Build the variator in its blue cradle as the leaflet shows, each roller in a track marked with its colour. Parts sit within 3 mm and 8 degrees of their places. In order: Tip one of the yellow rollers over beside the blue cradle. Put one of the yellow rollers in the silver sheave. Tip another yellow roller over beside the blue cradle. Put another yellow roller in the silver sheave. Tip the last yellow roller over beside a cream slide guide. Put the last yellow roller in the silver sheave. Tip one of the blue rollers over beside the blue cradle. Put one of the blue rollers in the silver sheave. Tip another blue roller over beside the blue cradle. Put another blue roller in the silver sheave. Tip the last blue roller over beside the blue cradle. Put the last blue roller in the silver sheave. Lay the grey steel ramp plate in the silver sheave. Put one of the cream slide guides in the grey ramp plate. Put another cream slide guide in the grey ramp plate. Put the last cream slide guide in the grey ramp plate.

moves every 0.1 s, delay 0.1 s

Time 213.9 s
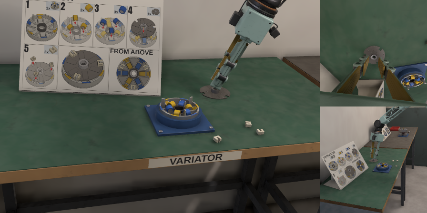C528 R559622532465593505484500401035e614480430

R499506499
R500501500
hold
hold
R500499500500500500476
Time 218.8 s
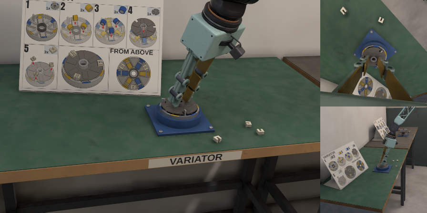C528 R526613484474593525430500429035e592451391

R520490496507476491500
R526497494508470489500
R528500492508467487500
R529504493508466486500
R529505493508466486497
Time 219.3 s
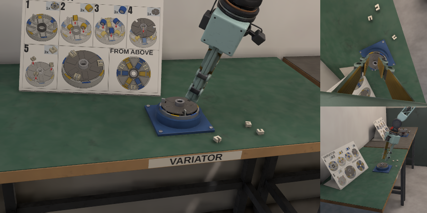C528 R539608481479594526476521405035e599444386

R530506493506466486500
R529506493504466486500
R528506494502466486500
R529507494501465486500
R529508494499466487500
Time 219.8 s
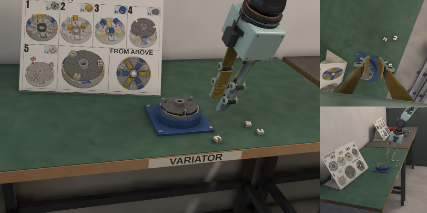C528 R553610477484596525538529412035e603442385

R527508494498467488500
R526508495497467488500
R527508495495466489500
R527509496494465490500
R527509496494466491500
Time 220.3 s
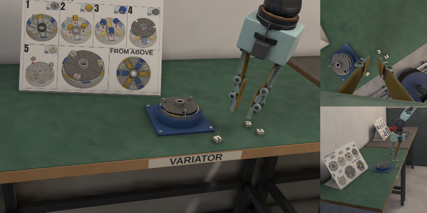C528 R568614474492599514588514455032e608444390

R523509496494469493500
R518509497494473494500
R512509498496480496500
R506507499498487497500
R503504499499493498500
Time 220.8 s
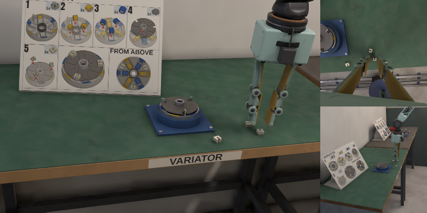C528 R579619472498600501600502507032e610448396

R500504500499496499500
hold
hold
R500500500
hold
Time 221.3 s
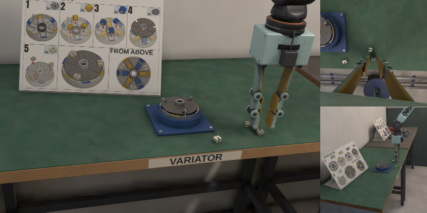C528 R580621472500600500599500514032e609449398

R500501500500500500492
R500507500500499500500
R500515500500498499500
R500514500
R500507500
hold
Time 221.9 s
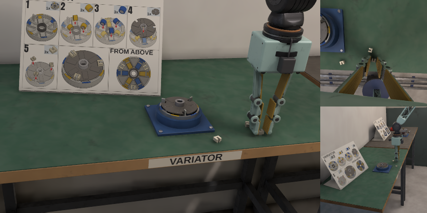C528 R580625472501600500599499516024e608452400

hold
hold
R500500500500500500483
hold
hold
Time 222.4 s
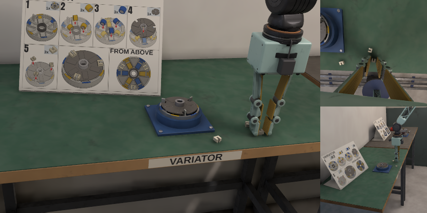C528 R580626472501600500599499516021e608452401

hold
hold
hold
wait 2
R499490500500502501500
R497479501501506501500
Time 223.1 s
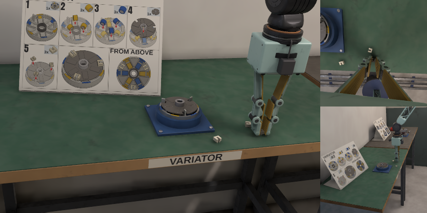C528 R580626472500600500599500516015e608452401

R485472505505513503500
R470474511509520506500
R457479515511524508500
R448485519511527510500
R444491522505528508500
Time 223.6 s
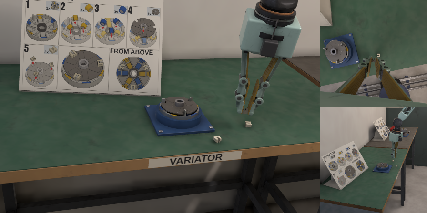C528 R566613477494599514598508483015e607445391

R445493523498526505500
R451495522492523502500
R459497519490519499500
R468500515491515499500
R475502512493513499500
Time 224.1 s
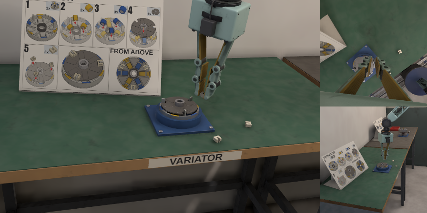C528 R540609489498600507581506442015e592455398

R483502508496510499500
R489503505497506499500
R495504502499504500500
R498504502500503501500
hold
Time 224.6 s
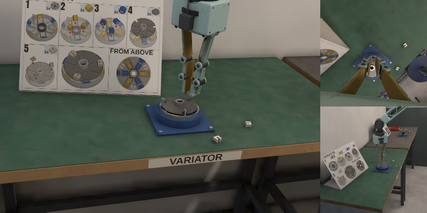C528 R533611492500600500572500430015e585465405

R501501500500500500500
hold
R500500500
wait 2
R500502500500501500500
R500503500
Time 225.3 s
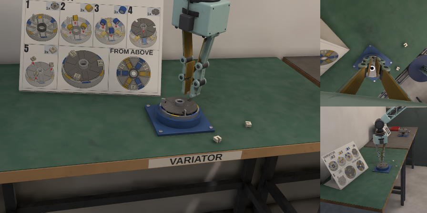C528 R533611492500600500571500430015e585465405

R500504500
R501504501
R502505502
R501506501
R500506500
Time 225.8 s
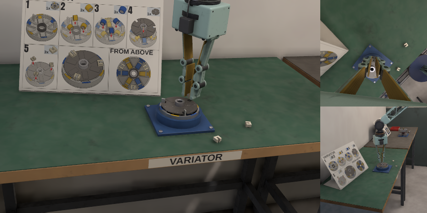C528 R534613492500600500571500429015e585466406

R500505500
R500503500
R500502500500500500510
R500501500500500500508
hold
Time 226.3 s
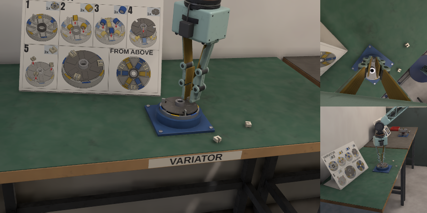C528 R534615492500600500571500429016e584467407

hold
hold
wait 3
R501489499500499500500
R502480497501497501500
R506481488504488502500
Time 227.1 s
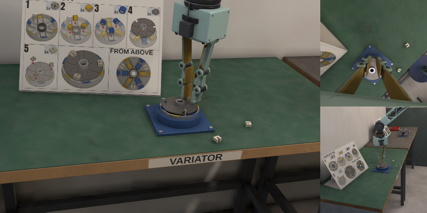C528 R534614492500600500571500430023e585466406

R511491479507477503503
R515499470509470503500
R517504468509467502505
R517509467506464499500
R518510467503463496500
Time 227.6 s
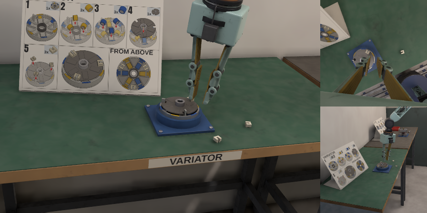C528 R540610481493599512594511467028e592451392

R517511468498464493500
R515512470494466492503
R512513475492469492500
R510512480492474493500
R507510487494482495500
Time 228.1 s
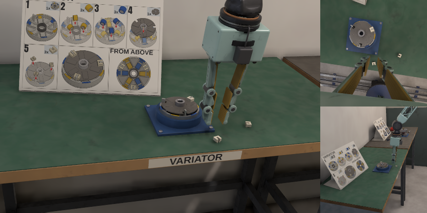C528 R548616464496600507595502532031e594447388

R504508493496489497500
R502506497497494498500
R500506499498497499500
hold
hold
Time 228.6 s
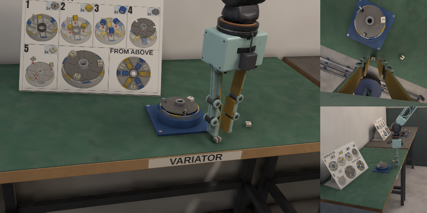C528 R550620460500600500586500551031e592450391

hold
R500508500500499500493
R500516500
R499514500
R500506500
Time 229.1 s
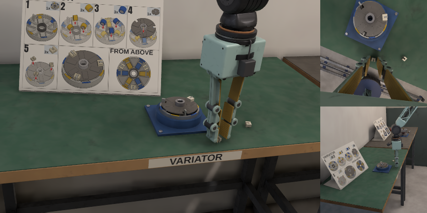C528 R550625460500600499586500552024e591452393

R500501500
hold
hold
R500500500500500500484
hold
hold
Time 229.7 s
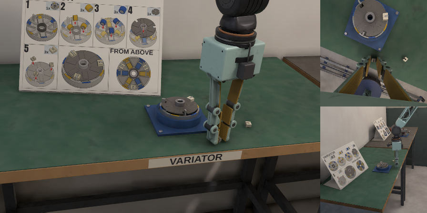C528 R550626460500600500586500552024e591453393

hold
hold
hold
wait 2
R499489500500501500500
R496477502500503500500
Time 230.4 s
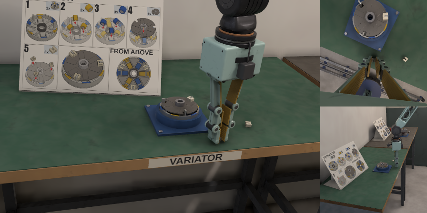C528 R550625460500600500586500552015e591453393

R484469511500507500500
R470471522500511499500
R460478527499514499500
R459486528500514500500
R468493522501511501500
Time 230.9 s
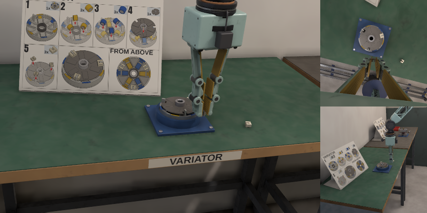C528 R534611470501600499594499533015e586455393

R480497514501507502500
R490501507502504502500
R495503503
R498502500
R499501500
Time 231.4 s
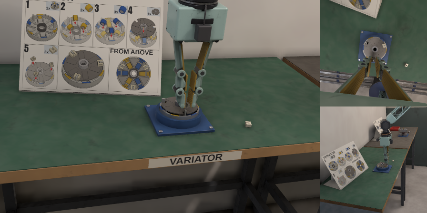C528 R529610475500600500597500526015e583458395

hold
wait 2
R500501501
R499502502500501500500
R499503501
R500504500
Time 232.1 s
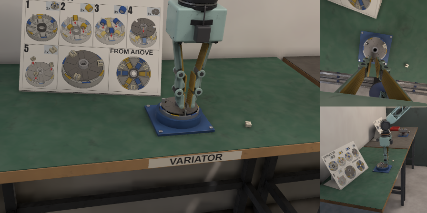C528 R528611475500600500597500525015e583458395

R501505499
R501506498
R500506498
R500505499
R500505500
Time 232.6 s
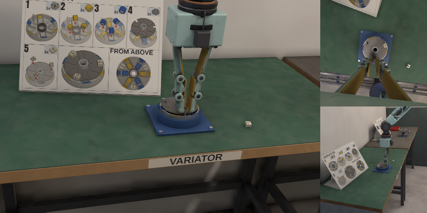C528 R529614474500600500597500525015e582459396

hold
R500502500500500500510
R500501500500500500508
hold
R500500500
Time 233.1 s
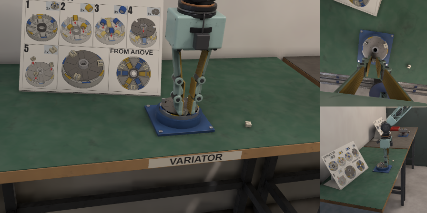C528 R529615474500600500597500525023e582460396

hold
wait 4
R501490500500499500500
R504481500501497501500
R515481501504488503500
R526489503507479504503
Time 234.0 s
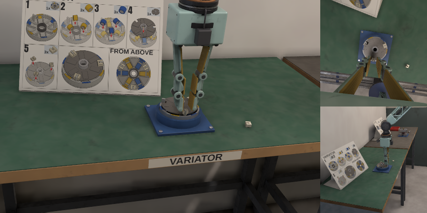C528 R529611474499600501596500527023e584457395

R533496503509474505500
R534500503511473505504
R532504504510474503500
R529504504507476502500
R527505504504479502500
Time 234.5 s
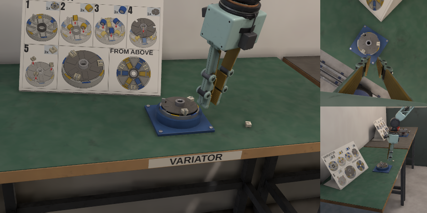C528 R545609476488598515574499567027e598446388

R526505503502480502500
R524505504501480502503
R523506505500480502503
R523506505499481502500
R523507505498481503500
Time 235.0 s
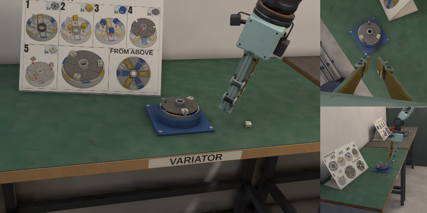C528 R559612478478597513543498590030e609445392

R524507505498480504500
R523509505499480504500
R520509504499482504500
R514508503500487504500
R508508502500492503500
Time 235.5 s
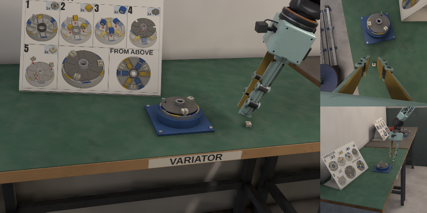C528 R572617481468595501505501600030e621450403

R503506501501495501500
R501504501501497500500
hold
R500501500
hold
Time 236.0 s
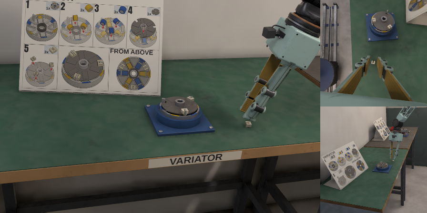C528 R573619481466594499498500600030e621452405

hold
R500510500500501500494
R500519500
R499517500
R500506499
hold
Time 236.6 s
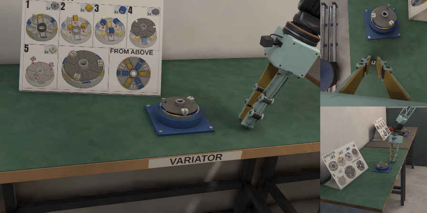C528 R573625481466594499499501600024e620455408

hold
hold
R500500500500500500483
hold
hold
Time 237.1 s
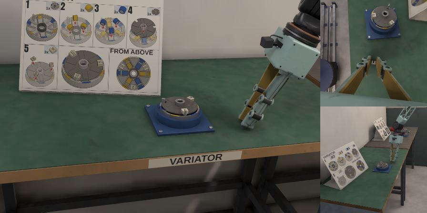C528 R573625481466594500499500600016e620455408

hold
hold
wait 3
R500490500500501500500
R497479501501502499500
R486470501503503497500
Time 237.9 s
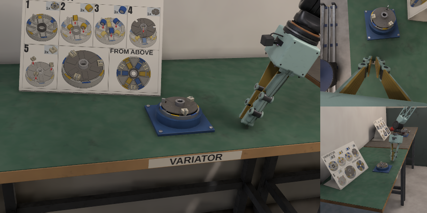C528 R573622481466594500500500600015e621454407

R472471501506505495500
R461478501509507493500
R455486502511507493500
R449492504510507494500
R443493505508508497500
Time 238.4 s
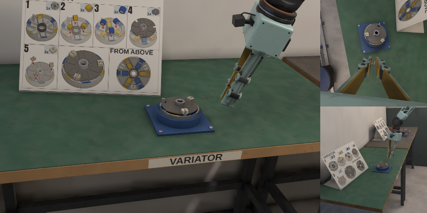C528 R555610482476596515510487599015e610446393

R439495506503507501500
R439498507497506505500
R444499508492505509500
R453501507490503511500
R464501505492502510500
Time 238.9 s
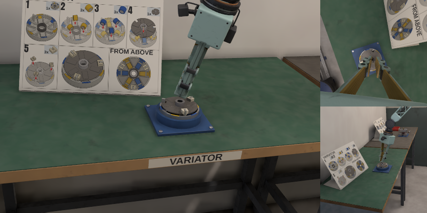C528 R525608486476596515523490597015e593452393

R475503504495501508500
R487503502497501506500
R495504501
R498503500499501502500
hold
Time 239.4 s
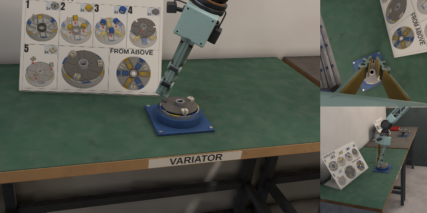C528 R515610488467594509526500597015e590458399

hold
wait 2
R501501500
R501502500
R501503500
R500504500
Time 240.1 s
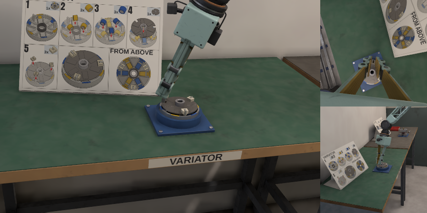C528 R516611488467594509527500596015e590458400

R499504500
R498505500
R499505500
R500506500
R500505500
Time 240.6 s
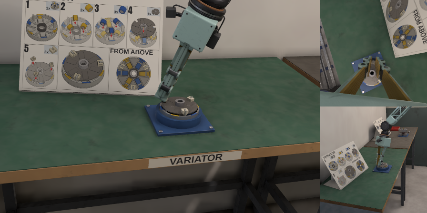C528 R515613488467594509527500596015e589459401

R500503500
R500502500500500500510
R500502500500500500508
hold
hold
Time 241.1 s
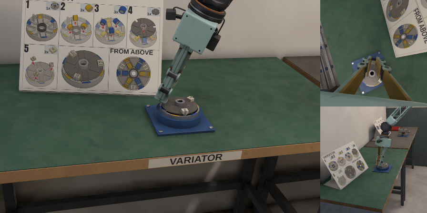C528 R515614488467594509527500596023e589460401

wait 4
R500491500
R500481498501500500508
R500474487502500498500
R500474475504501496523
R499478459507502493500
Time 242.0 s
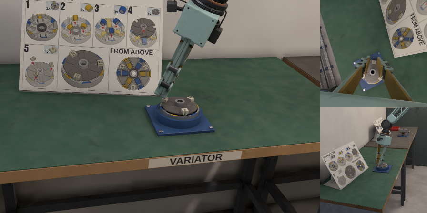C528 R515606484469594511527498596034e590453393

R500485449509502491516
R499491452508501492500
R500494463506501493503
R500497476503501495500
R499498485501501496500
